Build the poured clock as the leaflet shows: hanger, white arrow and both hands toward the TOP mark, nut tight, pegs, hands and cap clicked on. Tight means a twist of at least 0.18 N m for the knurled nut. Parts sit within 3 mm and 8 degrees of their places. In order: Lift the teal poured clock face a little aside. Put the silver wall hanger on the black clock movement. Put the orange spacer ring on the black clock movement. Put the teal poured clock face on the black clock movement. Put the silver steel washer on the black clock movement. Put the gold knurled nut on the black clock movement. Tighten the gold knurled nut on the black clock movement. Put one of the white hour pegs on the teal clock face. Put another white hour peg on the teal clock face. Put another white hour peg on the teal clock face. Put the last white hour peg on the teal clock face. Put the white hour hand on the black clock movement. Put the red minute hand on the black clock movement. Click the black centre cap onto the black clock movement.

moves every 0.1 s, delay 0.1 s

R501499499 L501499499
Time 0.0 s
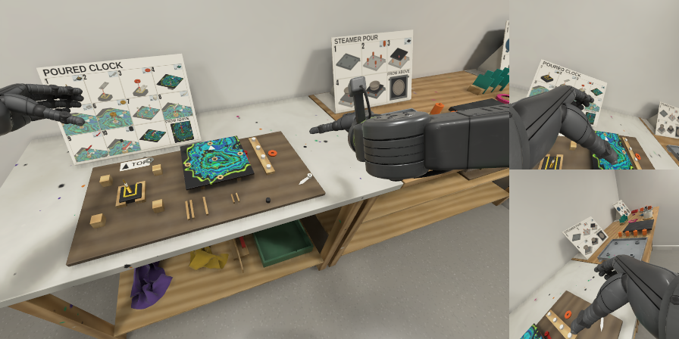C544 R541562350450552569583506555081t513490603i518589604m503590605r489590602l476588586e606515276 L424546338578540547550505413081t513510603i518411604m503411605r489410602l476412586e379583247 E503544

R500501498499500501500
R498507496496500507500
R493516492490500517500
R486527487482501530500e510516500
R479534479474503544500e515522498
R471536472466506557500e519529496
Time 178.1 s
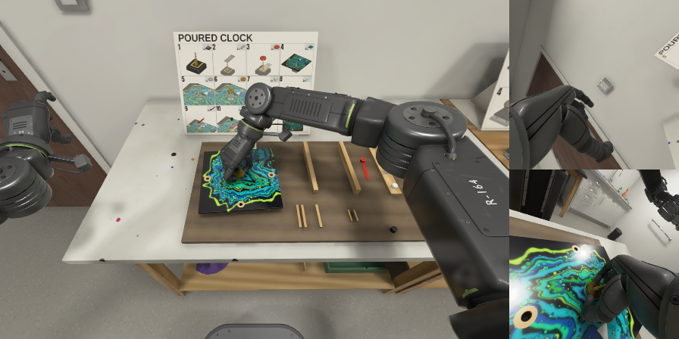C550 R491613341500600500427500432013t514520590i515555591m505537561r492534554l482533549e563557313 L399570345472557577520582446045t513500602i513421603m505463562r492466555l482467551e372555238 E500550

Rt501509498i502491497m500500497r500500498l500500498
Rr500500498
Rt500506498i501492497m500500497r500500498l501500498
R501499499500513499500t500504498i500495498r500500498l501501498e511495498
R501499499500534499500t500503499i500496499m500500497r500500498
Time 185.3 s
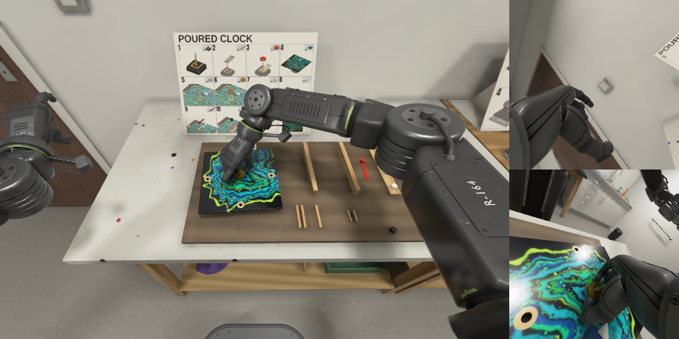C550 R491614341501600500427500432019t514517591i514561591m505536563r492534555l482533550e563557313 L399571345472557577520582446045t513500602i513421603m505463562r492466555l482467551e372555238 E500550

R501499499
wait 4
Rt500501500
Rt500505500i500495500
R501499500
Rt500501500i500495500
Rt500499499i501495500
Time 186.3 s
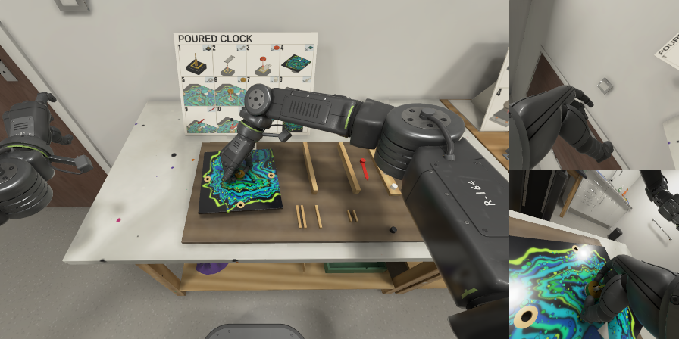C550 R491614341500600500427500432015t514519591i514557592m505536563r492534555l482533550e563557313 L399571345472557577520582446045t513500602i513421603m505463562r492466555l482467551e372555238 E500550

Ri500497500
Rt500503499i500498499m500500499
Rt501507498i501496497m500500497r500500498l500500498
Rt501506499i501497498
Rt501505499i501495499m500500497r500500497
Rt500505499i501495499m500500497l501500498
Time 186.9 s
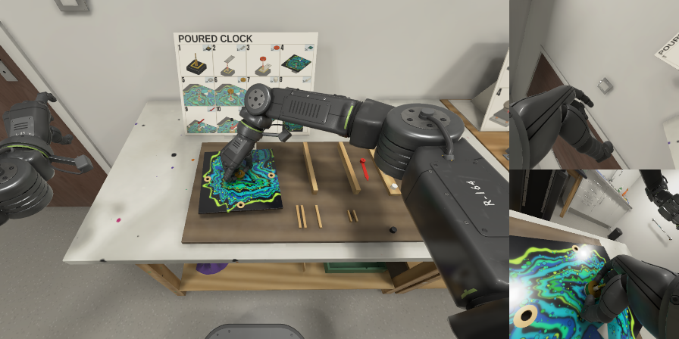C550 R491614341500600500427500432013t514520590i515555591m505536560r492534554l482533548e562557313 L399571345472557577520582446045t513500602i513421603m505463562r492466555l482467551e372555238 E500550

Rr500500498
Rt499503498i500496498m500500497r500500498l501500498
R501500499500513500500t500504498i500495498r500500498l500500498e512495498
R501500499501534500500t500505498i500494497m500500497r500500498
R501500499501552500500r500500498l500500498e540481494
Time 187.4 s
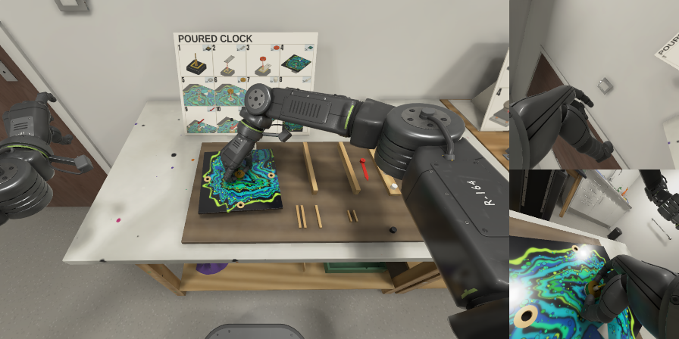C550 R491614341501600500425500434013t514521591i515555592m505537556r492533551l483533546e563557313 L399571345472557577520582446045t513500602i513421603m505463562r492466555l482467551e372555237 E500550

R502499499500561500500m500500498r500501498
R502499498500561502500t501506498i501493498m500501498l500501499e527458492
R501498498500558502500r500501499l500501499
R500499498501552502500t501507497i501492497r500501499e482426492
R500499498500544502500l500501499
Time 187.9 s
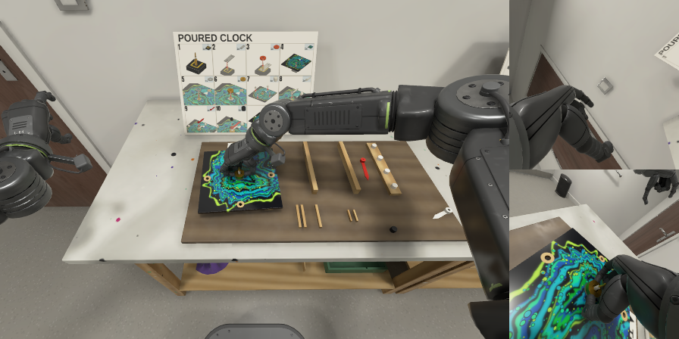C550 R491614342503600500400502506012t513522591i515555591m505537553r492534549l482534544e575543311 L399570345472557577520582446045t513500602i513421603m505463562r492466555l482467551e372555238 E500550

R502498498500535502500t502507497e451431488
R502498497499528501500
R502499497500525500500r499501499
R502499498500525500500
R502499499501534500500
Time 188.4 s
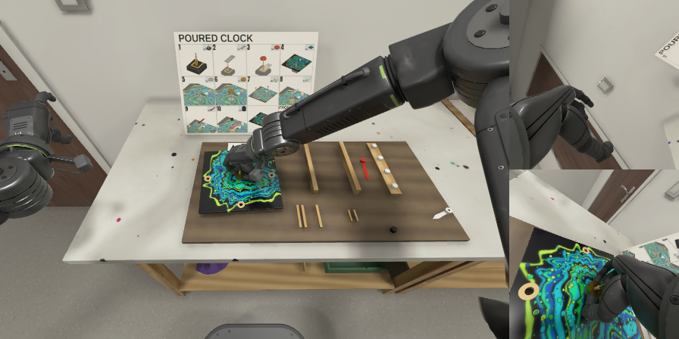C550 R492614341501600499416502555011t513522590i515555591m505538553r492535548l482535543e565522308 L399571345472557577520582446045t513500602i513421603m505463562r492466555l482467551e373555238 E500550

R501499499502547500500e502524508
R501498499502558500500e492529510
R500498499502564500500e480531511
R501498499502566500500
R501499498502567499500e447503504
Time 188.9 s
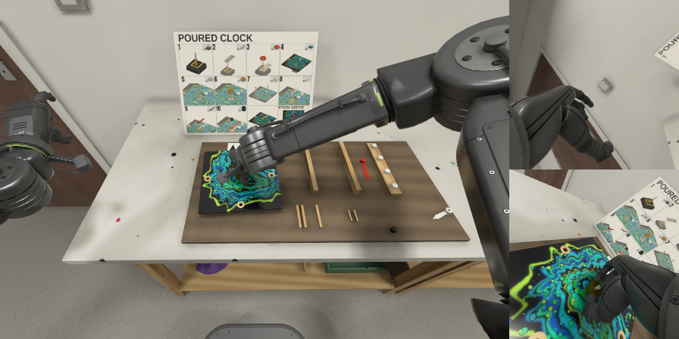C550 R492614341500600498466502594011t514523590i514556591m505538553r491536547l482535543e565532311 L399571345472557577520582446045t513500602i513421603m505463562r492466555l482467551e372555237 E500550

R501498498502568499500e437491499
R501498498502568499500e431484493
R501498497501568499500e429482486
R501498497501567498500e429483480
R500497498501554499500e440487480
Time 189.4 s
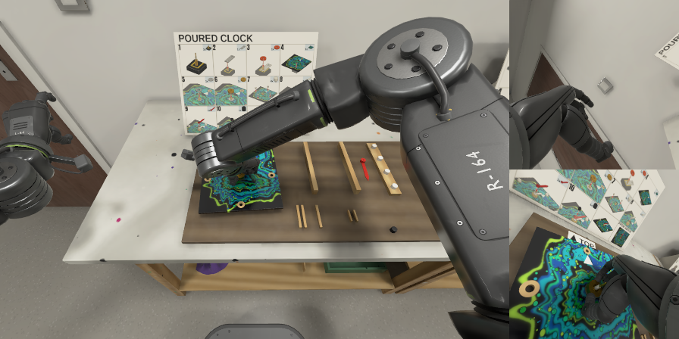C550 R492614341499600499557501582011t515523590i514555591m505538553r491536547l482535543e543531310 L399571345472557577520582446045t513500602i513421603m505463562r492466555l482467551e373555238 E500550

R499497498501533499500
hold
hold
R501498498
hold
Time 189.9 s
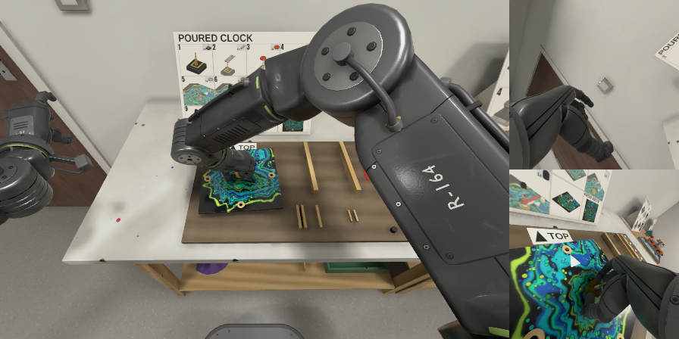C550 R492614341500600500589500546011t515523590i514555591m505538553r491536547l482535543e528527305 L400571345472557577520582446045t513500602i513421603m505463562r492466555l482467551e372555238 E500550

R501498498500500500500t500504499i501493498
Rt500501500i500498500
Rt500499500i500501500
R501499499t500499499
Rt500498499i500502499
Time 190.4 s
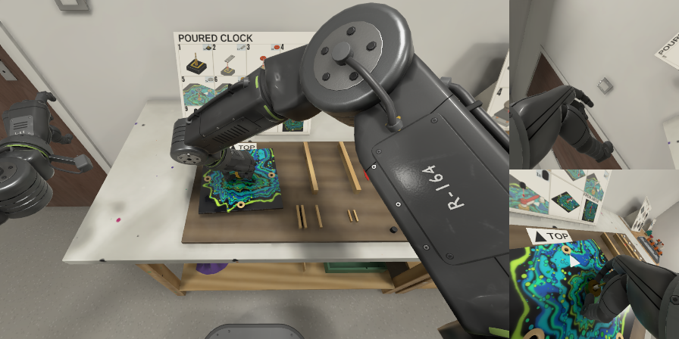C550 R492613341500600500589500546013t515522591i514557592m505538553r491536547l482535543e528527305 L400571345472557577520582446045t513500602i513421603m505463562r492466555l482467551e373555238 E500550

Rt500497500i500502499
Rt499496500i499504499
hold
Rm500499504r500500503l500499503
Ri500501500m500499506r500499503
Rm500499506r500498506l501498505
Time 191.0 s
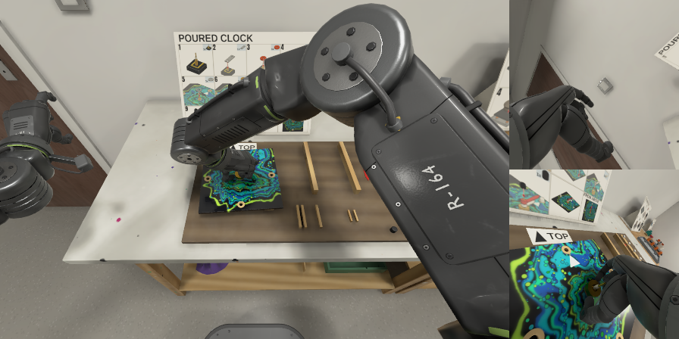C550 R492613341500600500589500546019t514517590i514561591m505537553r491536548l482535543e528527305 L400571345472557577520582446045t513500602i513421603m505463562r492466555l482467551e373555238 E500550

Rm500500505l500500503
R501499499500495500500m500500504r500500503
R501500499500477500500r500500502l500500501e518502507
R501500498500457500500l500500501e540507514
R501500498500443500500r500500502e557513518
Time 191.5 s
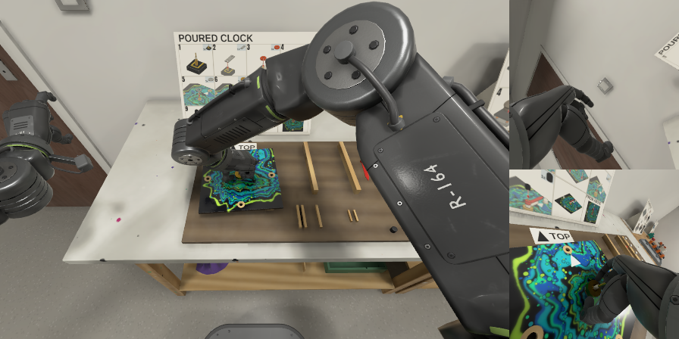C550 R492613341500600500585500553019t514517590i514562591m505536562r491534554l481534548e530527306 L400571345472557577520582446045t513500602i513421603m505463562r492466555l482467551e373555238 E500550

R500499499500436501500l500500501
R500498499500434501500e559506509
R499499498500433501500e564514507
R499499497500433501500e568521504
R501499498500433501500
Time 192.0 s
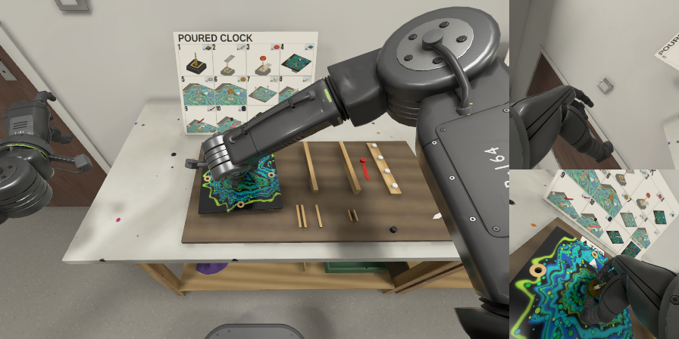C550 R492614341501600499515501599019t514517590i514562591m505536562r491534555l481534549e553530311 L400571345472557577520582446045t513500602i513421603m505463562r492466555l482467551e372555238 E500550

R501499499500433501500m500500501
R501500499500435501500e531494493
R500500499500443501500
R500499499500453502500
R500499500501460502500e498489497
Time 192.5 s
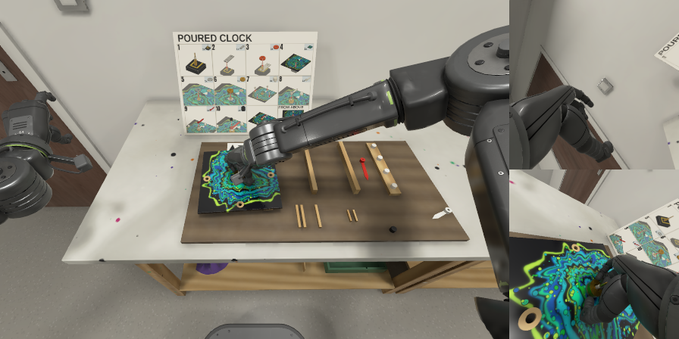C550 R491614341502600499430502572019t514517590i514562591m505536561r491534555l481534549e570531310 L399571345472557577520582446045t513500602i513421603m505463562r492466555l482467551e372555238 E500550

R499499500501462501500m500501503
R498499500501460501500
R499499500500456501500
R501500499500450501500
R502499499499443501500e491554507
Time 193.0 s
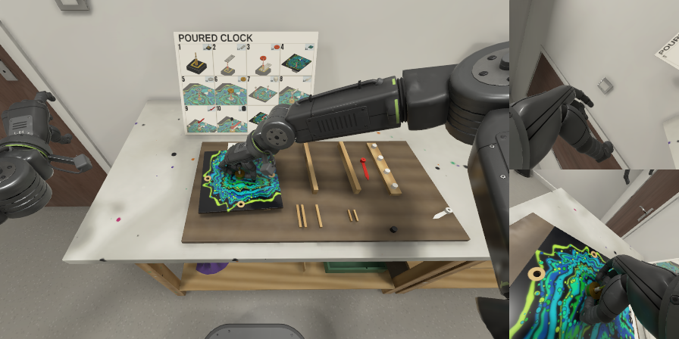C550 R491613341502600500402502522019t514517590i514562591m505537563r491534555l481534549e575539310 L399570345472557577520582446045t513500602i513421603m505463562r492466555l482467551e372555238 E500550

R501499498499437501500
R500499498499434501500m500499499
R499499498499446502500e457519507
R500499498499466502500
hold
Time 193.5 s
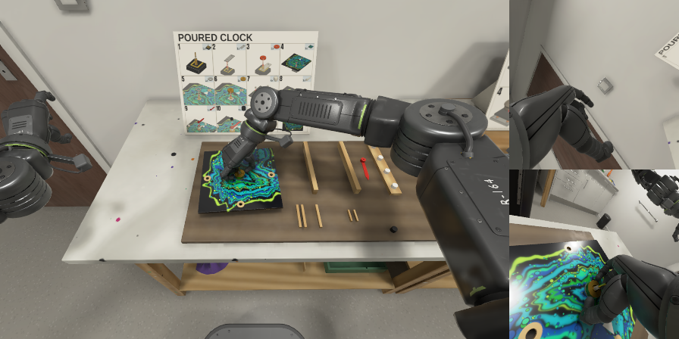C550 R491613341501600500418501442019t514517590i514562591m505537563r491534555l481534549e566556313 L399570345472557577520582446045t513500602i513421603m505463562r492466555l482467551e372555237 E500550

hold
hold
hold
Rt500503500i500497500l501499501
Rt500505500i500496500
Ri500496500
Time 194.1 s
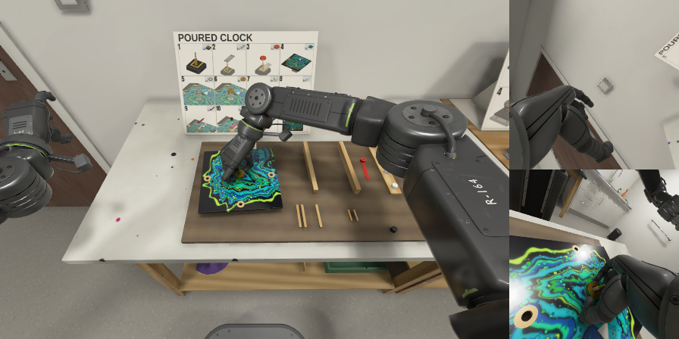C550 R491613341500600500427500432019t514518590i514561591m505536563r491534555l482533549e563556313 L399570345472557577520582446045t513500602i513421603m505463562r492466555l482467551e372555238 E500550

Rt500499500i501496500
Rt500498500i501496501
Ri501496501
Rt500502499i500499499m500500499
Rt500505499i500497498m500500498r500500498l500500498
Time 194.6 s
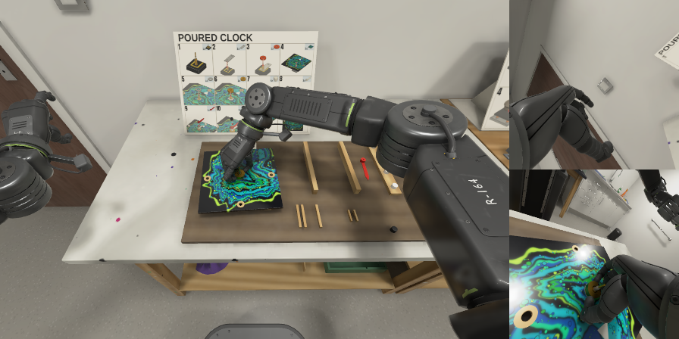C550 R491613341500600500427500432015t514518590i515556592m505536563r491534556l482533550e563556313 L399570345472557577520582446045t513500602i513421603m505463562r492466555l482467551e372555238 E500550

Rt500504499i500498498m500500497
Rt500504499i500496499m500500497r500500497l501500498
Rm500500497l501500498
Rm500500497r500500498
R500500499500505500500r500500498l500500498
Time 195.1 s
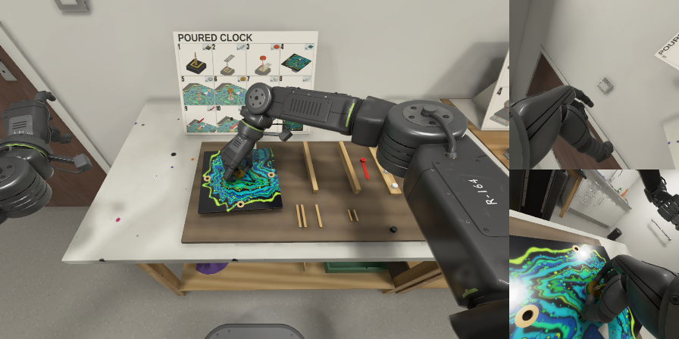C550 R491613341500600500427500432013t514521590i514556591m505536559r491534553l483533547e563556313 L399570345472557577520582446045t513500602i513421603m505463562r492466555l482467551e372555237 E500550

R500500499500523499500t500503499i501495498m500500497r500500498l500500498
R501500499501543499500t500504499i501494498r500500498e534488495
R501499499501557500500m500500497r500500498l500501498
R502499499501562502500t501505498i501494498r500500498e536464491
R501498498501559503500t501506498i501493498m500501498r500501498
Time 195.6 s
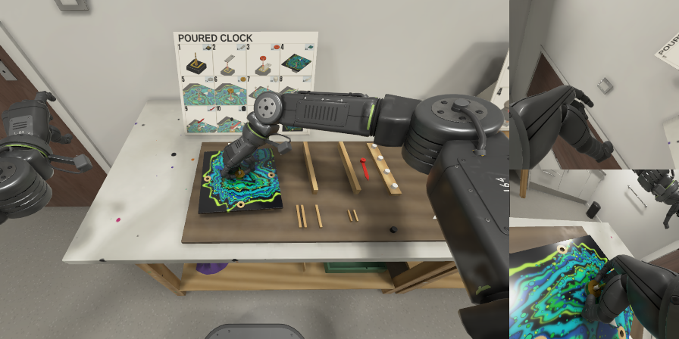C550 R491614342503600501404503472012t513521591i515555591m505536555r492534550l482533545e571553312 L399571345472557577520582446045t513500602i513421603m505463562r492466555l482467551e372555238 E500550

R501499498500553503500t501507497i501492497l500501499e498437493
R500499498500547502500r500501499e473426492
R501498498500540502500r500501499l500501499e461429490
R502499497500534501500r500501499e472457493
R502499496499530501500
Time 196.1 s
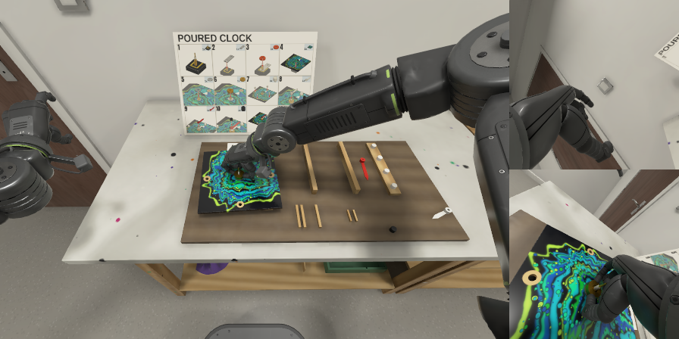C550 R491614342501600501409500541012t513522590i515555591m505537553r492535548l482535543e569529309 L399571345472557577520582446045t513500602i513421603m505463562r492466555l482467551e372555238 E500550

R501499497500528501500
R501499498501535500500e507519505
R501498499501547500500
R501498499502558500500
R501498499502564500500e477525510
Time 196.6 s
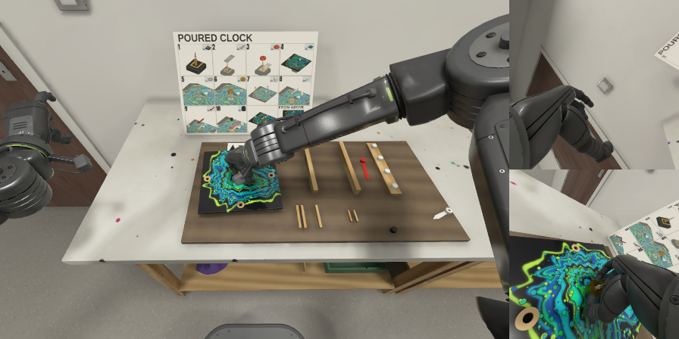C550 R492614341501600499441502581011t513523590i514555591m505537553r492535548l482535543e569529309 L399571345472557577520582446045t513500602i513421603m505463562r492466555l482467551e372555237 E500550

R501498498502566500500e461517509
R501498498502567500500e446504505
R501498498502567499500e434488498
R501498498502568499500e431485493
R501498498501568498500e427483486
